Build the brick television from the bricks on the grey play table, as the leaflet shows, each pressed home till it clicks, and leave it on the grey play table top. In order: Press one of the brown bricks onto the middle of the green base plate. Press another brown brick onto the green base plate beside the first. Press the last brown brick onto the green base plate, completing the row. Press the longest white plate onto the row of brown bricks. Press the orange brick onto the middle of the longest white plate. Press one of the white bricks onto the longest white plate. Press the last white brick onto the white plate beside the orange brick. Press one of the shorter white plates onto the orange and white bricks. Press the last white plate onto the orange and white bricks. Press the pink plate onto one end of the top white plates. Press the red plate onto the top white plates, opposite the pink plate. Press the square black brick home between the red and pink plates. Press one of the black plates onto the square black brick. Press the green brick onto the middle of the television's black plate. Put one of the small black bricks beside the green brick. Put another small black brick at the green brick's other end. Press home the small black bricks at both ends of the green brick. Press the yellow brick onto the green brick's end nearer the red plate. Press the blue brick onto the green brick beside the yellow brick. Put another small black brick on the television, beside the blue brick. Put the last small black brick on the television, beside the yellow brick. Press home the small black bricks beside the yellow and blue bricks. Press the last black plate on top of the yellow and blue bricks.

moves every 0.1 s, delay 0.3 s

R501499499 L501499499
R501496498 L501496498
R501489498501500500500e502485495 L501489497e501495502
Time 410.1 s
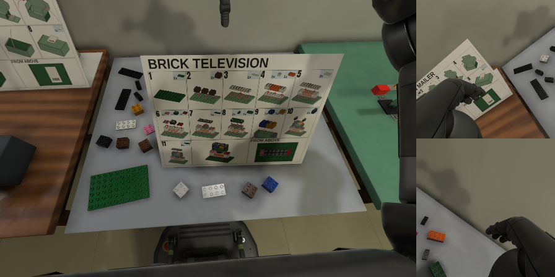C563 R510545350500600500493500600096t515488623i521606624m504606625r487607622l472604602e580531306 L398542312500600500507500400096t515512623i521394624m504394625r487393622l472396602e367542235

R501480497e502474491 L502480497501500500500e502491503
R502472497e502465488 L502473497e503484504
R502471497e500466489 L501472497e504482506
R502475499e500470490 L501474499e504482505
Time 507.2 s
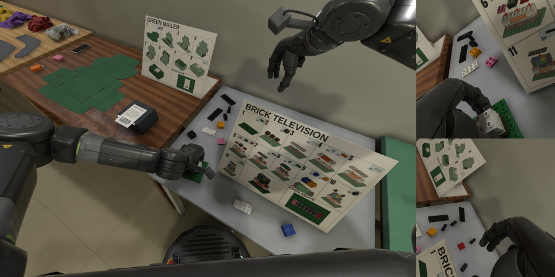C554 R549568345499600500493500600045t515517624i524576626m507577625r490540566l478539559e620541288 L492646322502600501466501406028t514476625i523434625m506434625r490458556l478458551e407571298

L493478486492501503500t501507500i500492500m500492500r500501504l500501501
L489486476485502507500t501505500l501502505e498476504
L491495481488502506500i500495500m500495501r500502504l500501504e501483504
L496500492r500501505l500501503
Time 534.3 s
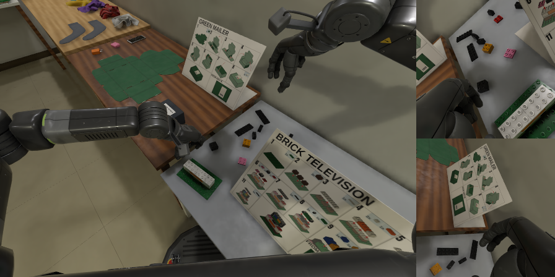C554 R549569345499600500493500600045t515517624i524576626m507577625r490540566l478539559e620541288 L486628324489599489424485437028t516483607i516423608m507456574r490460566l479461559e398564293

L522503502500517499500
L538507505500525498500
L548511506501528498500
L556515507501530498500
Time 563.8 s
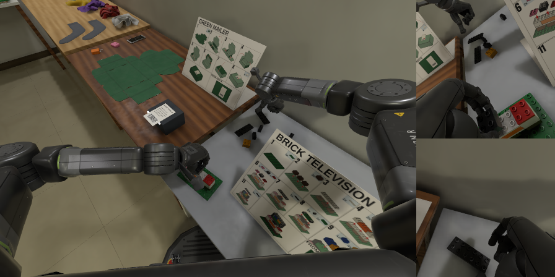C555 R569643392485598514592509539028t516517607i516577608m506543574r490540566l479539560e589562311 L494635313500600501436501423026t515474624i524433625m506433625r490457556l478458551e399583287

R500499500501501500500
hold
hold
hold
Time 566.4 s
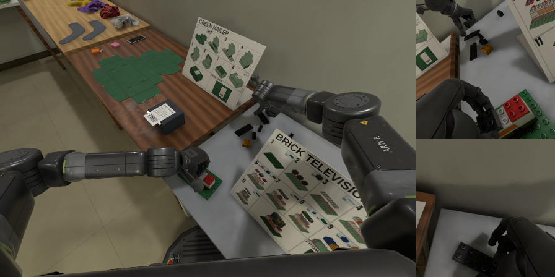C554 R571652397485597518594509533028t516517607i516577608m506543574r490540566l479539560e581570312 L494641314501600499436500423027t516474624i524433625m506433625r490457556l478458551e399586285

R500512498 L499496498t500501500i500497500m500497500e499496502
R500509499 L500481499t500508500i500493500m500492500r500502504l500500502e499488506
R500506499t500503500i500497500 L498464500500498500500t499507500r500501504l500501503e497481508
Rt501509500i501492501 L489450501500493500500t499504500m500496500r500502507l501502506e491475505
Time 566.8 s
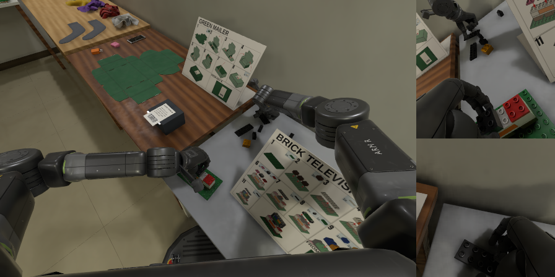C555 R572658397484597517593509535028t516517607i516577608m506543574r490540566l479539560e578574312 L494641314502600499436500423032t516477624i524430625m506431625r490457556l478458551e399586285

Rt501512500i501489501 L477445500500488500500e484472500
Ri501489501 L464445501500483500500r500501505l500500503e477469493
Rt500504500i500498501 L456449502500481501500r500500502l500500502
R498499498t499496499i500498499r500500499l500500499 L451453503500480501500r500500502
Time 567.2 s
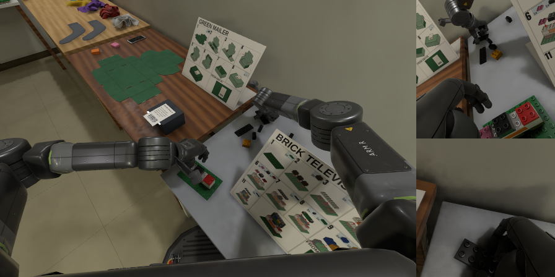C554 R572660397485597518593508535019t517523607i517571607m506543574r490540566l479539560e576576312 L491626314502600499441501419045t515483624i524424625m506424625r490459562l479460556e397580287

R498494498t500498498i501496498m500500497r500500497l500500498 L448455503500480501500
R498477498t500500498i501494498l500500497 L446458503500479501500l500500501
R497460496500499500500t501503499m500500497r500500497 L445460502500479501500
R485457483500496500500t500505499i500495499m500500497r500500497l500500498 L449468502499480501500
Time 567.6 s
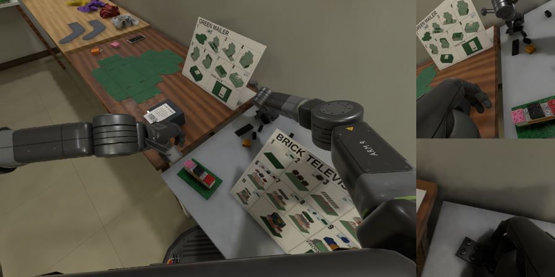C555 R572659397484597517593509535016t517524607i517568608m506543574r490540566l479539559e577575312 L474606315502600500464501407045t515483624i524424625m506424625r490460566l479460558e387567282

R472463468500493500500t500505498i501494498m500500497r500500497l501501498 L453477502499482501500e481482470
R461472457501490501500t499506498i501492498m500500497r500500497l501501498 L459485502500484501500
R456478452501490501500t500506497i502491497m500500497r500500497l500501498 L465489502500486501500
R453485448500490501500t500507497m500500497r500501498l500500498 L478494501500491500500
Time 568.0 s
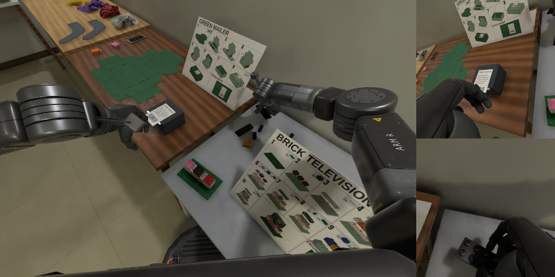C555 R568646393484597517592509538016t517524607i517566608m507543569r490540562l479539556e585566311 L452592316501600500491500400045t515483624i524424625m506424625r490460566l478460559e376558269

R452487448500490500500i502490496m500501498r500501498l500501498 L491497500500496500500
R451489448500490500500t500508496i501489495m500501498 L499499500
R451490447500491501500t500509496r500501499l500501499e491492505
R451490447500491501500e486495507
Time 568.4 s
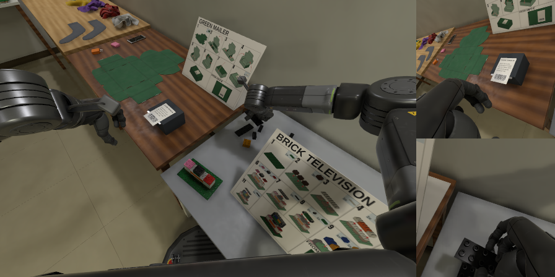C554 R550638374481597516586508551015t517524607i518566608m507543566r490541559l479540553e595558309 L440588317501600500508500400045t515483624i524424625m506424625r490460566l478460559e371554260

R451490447500491501500m500501499r499501499l500500499e479498509
R450492447500491500500
R451492447500491500500
R451493448499491501500
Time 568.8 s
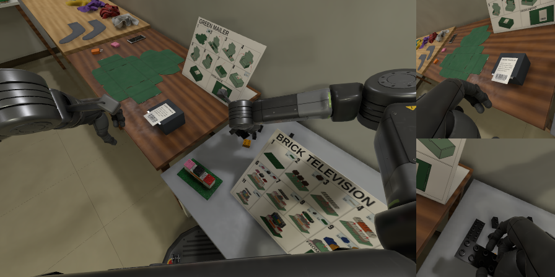C554 R531633353479597515579508561016t517524607i517566608m507544564r490542557l478542552e592555310 L440589317500600500508500400045t515483624i524424625m506424625r490460566l478460559e371554260

R452495448499490501500t500508496m500500499r500501499
R455499451500491501500t500509496
R458503454500491501500t499506497i501491496
R469511465500493501500t499504498i501494498
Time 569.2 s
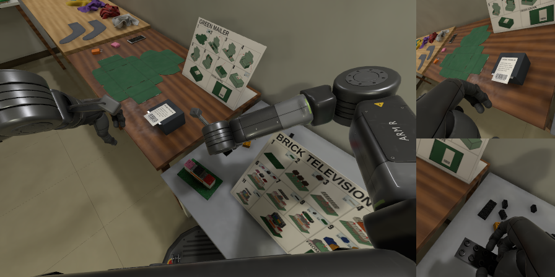C554 R511631332476596512570509570016t517524607i517566608m507545563r489542557l478541551e580557315 L440589317500600500508500400045t515483624i524424625m506424625r490460566l478460559e371554260

R480518476500495500500i501494497
R491515488m500500501
R497507496
hold
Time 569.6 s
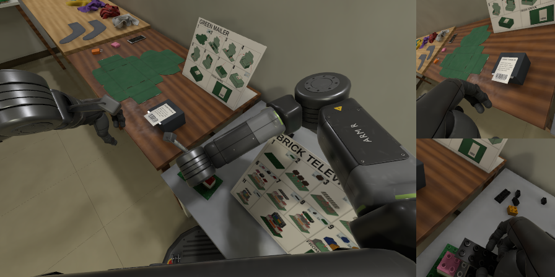C554 R496634316475596509562509578016t517524608i517566608m507545562r490543556l478541551e563562317 L441589317500600500508500400045t515483624i524424625m506424625r490460566l478460559e372554260

L501499499
hold
R501499499
hold
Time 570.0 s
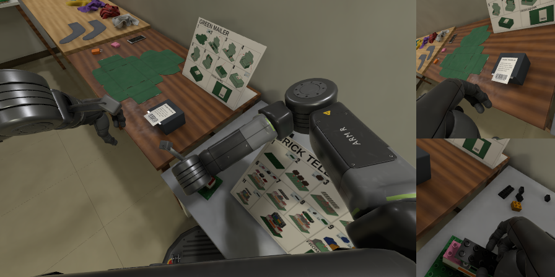C554 R494637314475596509561508579016t517524608i517566608m507545563r490543556l478541551e559565317 L441589317500600500508500400045t515483624i524424625m506424625r490460566l478460559e371554261

R502499499 L502499499
L503499500
R502499500
hold
L501499499
hold
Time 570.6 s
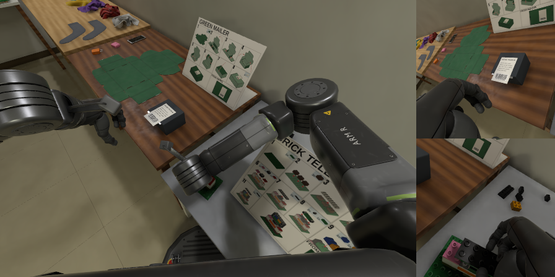C554 R494637314475596509561508579016t517524608i517566608m507545563r490543556l478541551e559565317 L441589317500600500508500400045t515483624i524424625m506424625r490460566l478460559e372554261

R501501500
R500504501498500501500
R499506501497500501500
R499505501497500501500
R500503499
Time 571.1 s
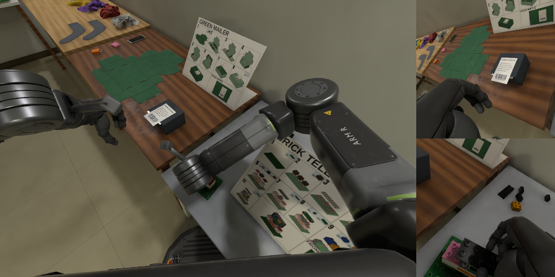C554 R495637314475596509561509579016t517524608i517566608m507545563r490543556l478541551e559565317 L441589317500600500508500400045t515483624i524424625m506424625r490460566l478460559e372554261

R501502499
R501502499
hold
Ri501493497
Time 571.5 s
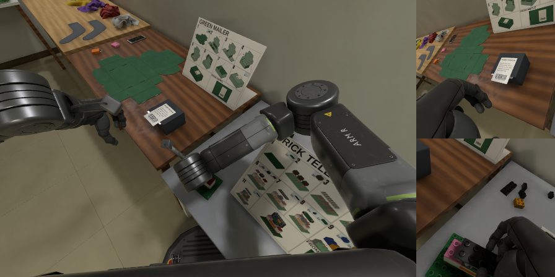C554 R494639315474596506561512578016t517524608i517566608m507545563r490543556l478541551e560566317 L441589317500600500508500400045t515483624i524424625m506424625r490460566l478460559e372554261

Rt499505497i501492497
Rt499506497i502491497
Rt499506498i501492497
Rt500502499i501497499
R501499499t500499500i500501500
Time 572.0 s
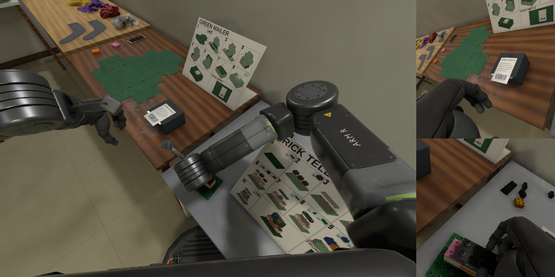C554 R494640315474596506561512578016t517524607i517566608m507545563r490543556l478541551e560566317 L441589317500600500508500400045t515483624i524424625m506424625r490460566l478460559e372554261

hold
Rt499498500i499502500
R501494500t499497500i499503500
R501488499t499495500i499506500m500499503r500499502l500499501
R497487495496500497500t499494500i499508500m500498506r500500504l500499504
R492492488490499493500t499497499m500499507r500499503l500499503
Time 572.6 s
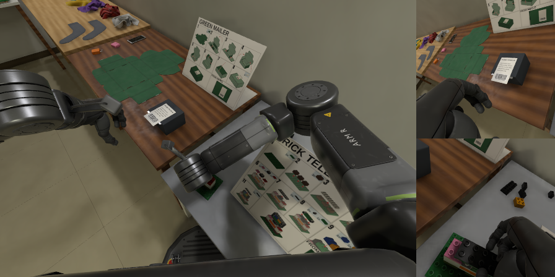C554 R494639314474596506561512578018t517523607i517568608m507545563r490543556l478541551e560566317 L441589317500600500508500400045t515483624i524424625m506424625r490460566l478460559e372554261

R489496484486499490500t500499499m500500506r500497504l501499505
R489497484486499489500m500500504r500498504l501499504
R493499489490499493500m500500503r500498504l501499504
R498501495r500500502
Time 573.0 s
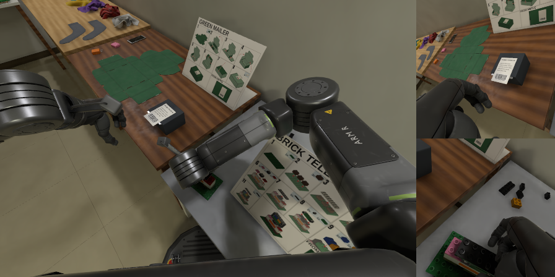C554 R493636312478598500561514578027t515517607i516576608m507544569r490542559l478540554e558564317 L441589317500600500508500400045t515483624i524424625m506424625r490460566l478460559e371554261

R502503499r500500502
R502504500l500500501
R501506500500500500500r500500502
R500509499
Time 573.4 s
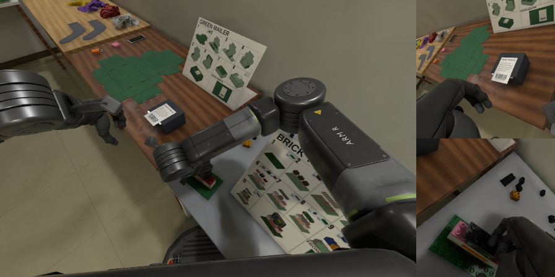C554 R490636307488598486562518576028t516517607i516577608m507544574r490540564l479539559e552564317 L441589317500600500508500400045t515483624i524424625m506424625r490460566l478460559e372554261

R501511498499500499500
R501512497
R501512497498499500500
hold
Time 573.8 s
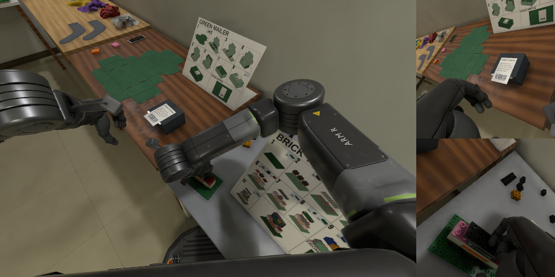C554 R490638308488598486562518576027t516517607i516576607m506544574r490540566l478539560e552565317 L441589317500600500508500400045t515483624i524424625m506424625r490460566l478460559e372554261

R501501498498500502500i499503504
R500491499
R500487499i499503504
R501487500
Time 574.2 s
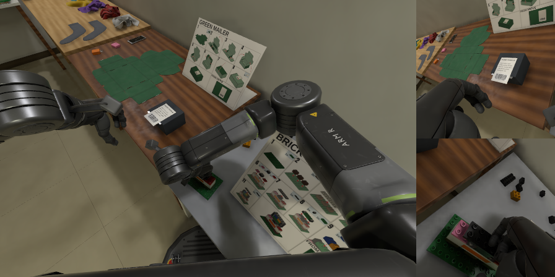C554 R490639308490599488562516577027t516517607i517574605m506544574r490540566l478539560e551566317 L441589318500600500508500400045t515483624i524424625m506424625r490460566l478460559e372554262

R501492499500500501500i500499499
hold
hold
hold
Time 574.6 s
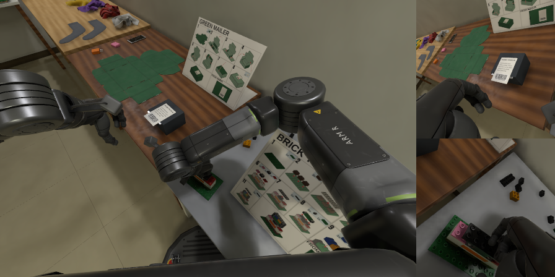C554 R490635307489598486562518576028t516517607i516578609m506544574r490540566l478539560e552564317 L441589317500600500508500400045t515483624i524424625m506424625r490460566l478460559e372554261

R501488500
R502479500
R501481499
R501492499 L501499499
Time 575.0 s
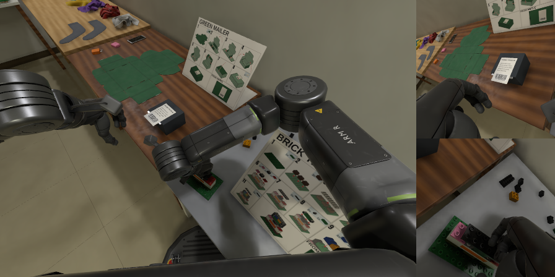C554 R490634307488598486562518576028t516517607i516577608m506544574r490540566l478539560e552563317 L441589317500600500508500400045t515483624i524424625m506424625r490460566l478460559e372554261

hold
hold
hold
Rt500500501i500501502m500500501
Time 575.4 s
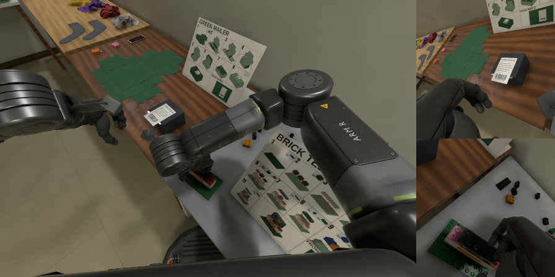C554 R490628308488598486562518576028t516517607i516577608m506544574r490540566l478539560e553560317 L441589317500600500508500400045t515483624i524424625m506424625r490460566l478460559e372554261

Rt502496508i500507510m499501512
Rt504486515i503518516m498509532
Rt498477515i503524513m499538546
Rt498477508i505519505m501559536
Ri506508500m502543517
Rt499494499i505502499m501525501
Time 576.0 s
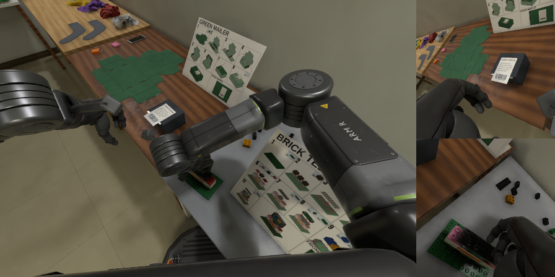C554 R490628308488598486562518576047t519508619i517592623m505548599r490540566l478539560e553560317 L441589317500600500508500400045t515483624i524424625m506424625r490460566l478460559e372554261

Rt499497499m500510499
hold
hold
hold
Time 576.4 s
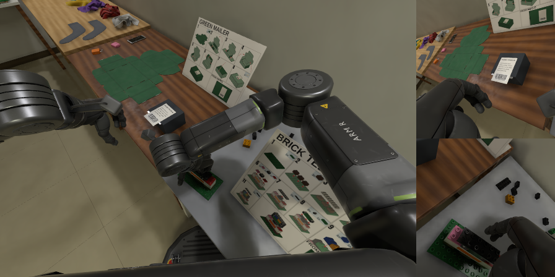C554 R490628308488598486562518576096t515489623i524603625m506602626r490540566l478539560e553560317 L441589317500600500508500400045t515483624i524424625m506424625r490460566l478460559e372554261

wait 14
R512496510497502500500t500508502i500500499m500498500 L489490498
R524493522494503499500t500514502i500495500m500492500 L477483497
R538496534491505499500t500516501i500492499m500489500 L464487497
R546502538490505499500t500511500m500489500 L461498496
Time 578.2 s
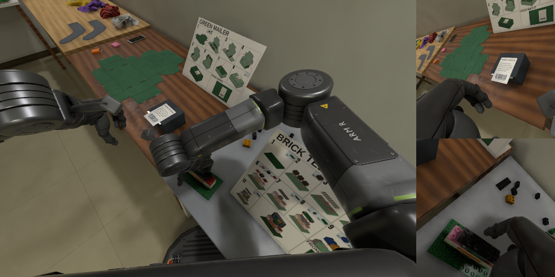C554 R490628308488598486562518576096t515488623i524601626m506606626r490540566l478539560e553560317 L441589317500600500508500400045t515483624i524424625m506424625r490460566l478460559e372554261

R553507540490506499500t500509500i500497498m500489500 L464508496
R555509538490507498500t500511500i500494499m500488500 L474511497
R558510534490509496500t500511500i500489500m500488500 L486509498
R559509529491510495500t500503500i500488500m500489500
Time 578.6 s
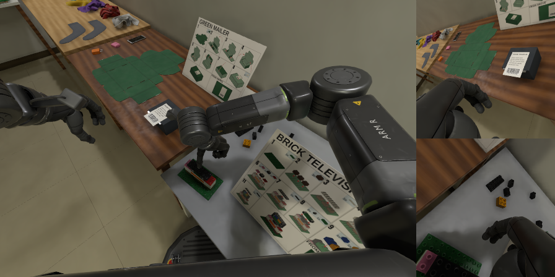C554 R505628321488596475567526569072t515505625i523591626m506593626r490540566l478539560e568558317 L426586316500600500508500400045t515483624i524424625m506424625r490460566l478460559e367552247

R562509524492511494500t500502500i500495500m500495500
R563508518492512493500t500502500i500495500m500497500
R565508512492512492500 L501499499
R565507506493512492500t500503499m500496499r500501499
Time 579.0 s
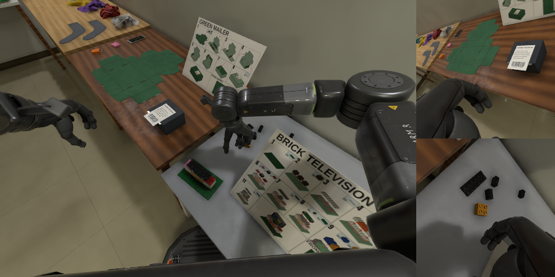C554 R528632334489592463577531556049t515515625i523580625m506578626r490540566l478539560e585558313 L421589316500600500508500400045t515483624i524424625m506424625r490460566l478460559e365552238

R565507497494511492500t500501500m500499500r500501500
R564506489495510492500
R563507480496509492500
R559507474497508492500
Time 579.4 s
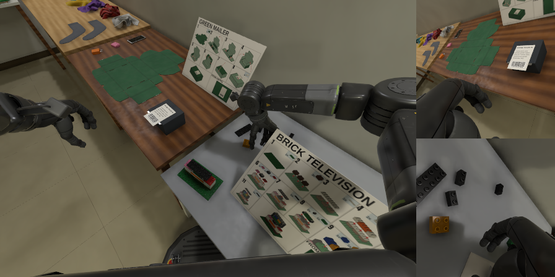C554 R554635338492589455588528539043t515518624i523576626m506575625r490540566l478539560e596558308 L421589316500600500508500400045t515483624i524424625m506424625r490460566l478460559e365552237

R556508468498506493500
R553508464499505493500
R546510464500504494500
R539513467500503495500
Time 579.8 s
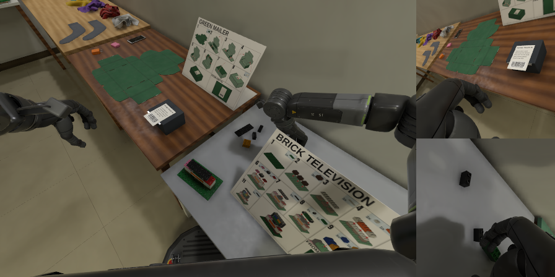C554 R579638329495587451594520526044t515517625i523576626m506576626r490541566l478539560e609558300 L421589316500600500508500400045t515483624i524424625m506424625r490460566l478460559e365552238

R528516474500502497500
R518517482500501497500
R508512491
hold
